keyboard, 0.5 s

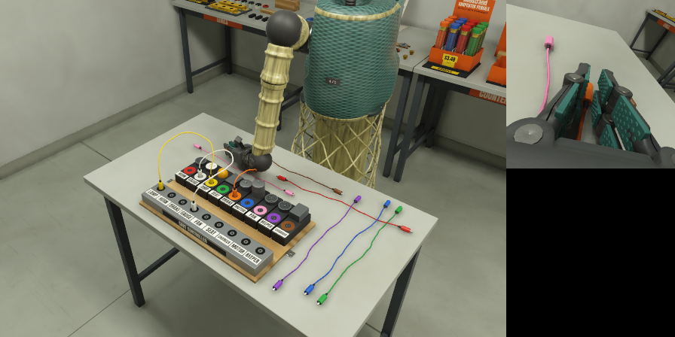R -104 1003 1469, -53 30 79, 83 0 56, 14. Base. Camera 1034, -1 60 80, 100 1 0

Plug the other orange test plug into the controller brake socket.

> r45 x14
